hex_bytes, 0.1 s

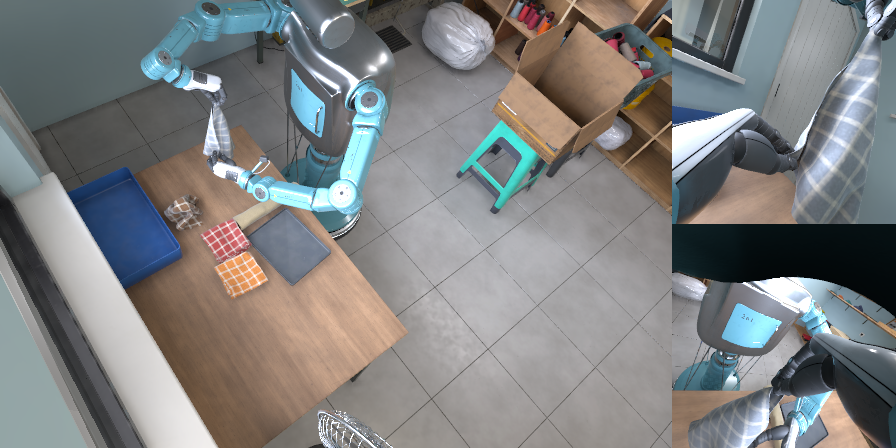R -219 1137 1043, 17 98 14, 98 -17 4, 0, tips 11 42 125, 20 47 124, 4 52 126. L -227 1347 987, -42 33 85, 90 29 33, 0, tips 15 -41 126, 22 -54 127, 4 -52 125. Base. Camera 1505, 12 87 48, 99 -13 0

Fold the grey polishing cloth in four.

800800800800800800FFF800800800800800800800800800800800800800800800FFF80083E8047F67DE80F7FF810803800800800
